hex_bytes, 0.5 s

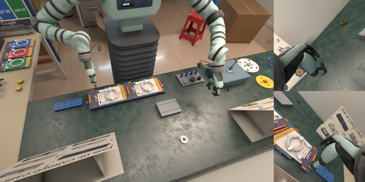R -212 582 492, 0 100 1, 28 1 -96, 48, tips 13 -2 105, 13 81 106, 5 37 62. L 414 616 452, 0 100 0, -29 0 96, 12, tips 14 -22 91, 14 -57 92, 5 -37 62. Base. Camera 723, 2 81 59, 100 -2 0

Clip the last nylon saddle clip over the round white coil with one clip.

done
